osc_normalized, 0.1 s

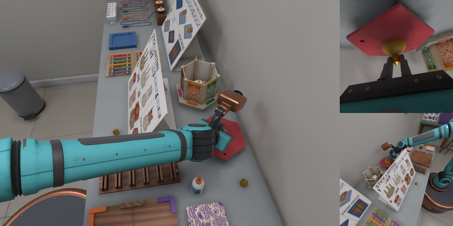R 523 595 85, 22 72 -66, -96 29 0, 19. Base. Camera 523 168 700, -25 56 -79, 92 39 -2

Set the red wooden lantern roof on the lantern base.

[-0.040, 0.068, 0.166, -0.025, -0.010, 0.032, 1.00, 0.000, 0.000, 0.000]
